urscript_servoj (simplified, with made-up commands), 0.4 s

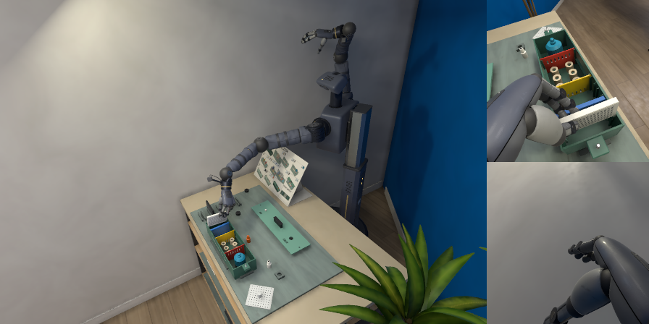R joints 163 12 -53 73 87 -104 36, 222 9 826, 68 7 -73, 59 54 60, 96, tips 15 -12 123, 21 106 124, 4 106 125, -13 107 122, -28 104 102. L joints 79 34 97 56 -111 -51 85, 300 864 133, 23 37 -90, 91 -42 5, 4, tips 14 -36 124, 25 -54 125, 4 -55 125, -10 -43 56, -22 -42 51. Torso joints 693. Base. Camera -627 1666 1219, 56 -63 -53, -78 -62 -10
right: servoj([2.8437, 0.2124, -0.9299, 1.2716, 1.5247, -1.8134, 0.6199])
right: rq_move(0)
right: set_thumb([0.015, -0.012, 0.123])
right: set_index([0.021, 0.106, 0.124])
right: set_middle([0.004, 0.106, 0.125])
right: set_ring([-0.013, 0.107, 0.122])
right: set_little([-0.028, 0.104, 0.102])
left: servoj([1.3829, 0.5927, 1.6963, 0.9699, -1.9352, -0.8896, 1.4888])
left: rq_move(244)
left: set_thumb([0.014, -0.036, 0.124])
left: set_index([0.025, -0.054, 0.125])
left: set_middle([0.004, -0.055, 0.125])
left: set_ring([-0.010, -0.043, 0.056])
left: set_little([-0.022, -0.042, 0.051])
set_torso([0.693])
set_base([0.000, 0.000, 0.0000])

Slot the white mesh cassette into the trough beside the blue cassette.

left: servoj([1.3676, 0.6201, 1.6948, 0.9115, -1.9470, -0.9245, 1.5098])
left: rq_move(255)
left: set_thumb([0.018, -0.064, 0.112])
left: set_index([0.020, -0.037, 0.117])
left: set_middle([0.005, -0.042, 0.118])
left: set_ring([-0.010, -0.043, 0.055])
set_base([0.000, 0.000, 0.0002])
